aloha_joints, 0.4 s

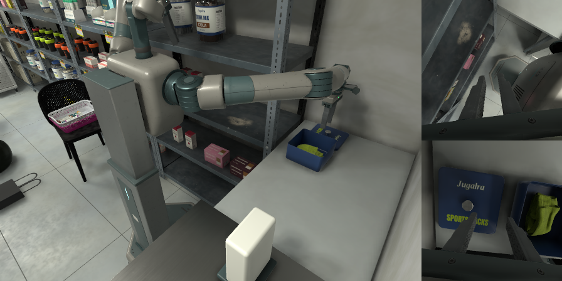R joints 100 54 -115 68 -78 77 -80, 673 -537 120, -1 1 -100, -100 -2 1, 60. L joints 145 26 -70 126 -38 82 61, 237 25 530, 17 -20 -97, -76 -65 0, 25. Torso joints 766. Base. Camera -481 -884 819, 57 58 -59, 69 -73 -5
[2.529, 0.453, -1.226, 2.206, -0.664, 1.432, 1.066, 0.19, 1.737, 0.946, -2.001, 1.184, -1.356, 1.344, -1.397, 0.47, 0.766, 0.000, 0.000, 0.000]

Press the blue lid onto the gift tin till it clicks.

[2.531, 0.451, -1.225, 2.206, -0.662, 1.431, 1.068, 0.19, 1.576, 0.737, -1.947, 0.776, -1.294, 1.314, -1.586, 0.47, 0.766, 0.000, 0.000, 0.000]
